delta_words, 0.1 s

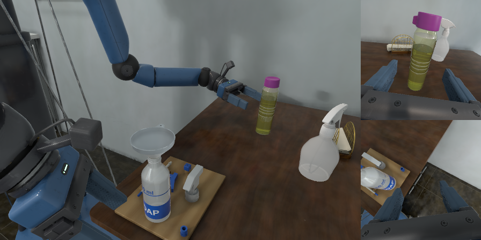R -92 280 220, 56 82 11, 19 0 -98, 76. L 257 336 781, 70 17 -69, -70 0 -71, 94. Base. Camera 444, 0 47 88, 100 0 0

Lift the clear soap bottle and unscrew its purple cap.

R right 0 L right 10 down 3 near 8 tipaway 0 B500500500
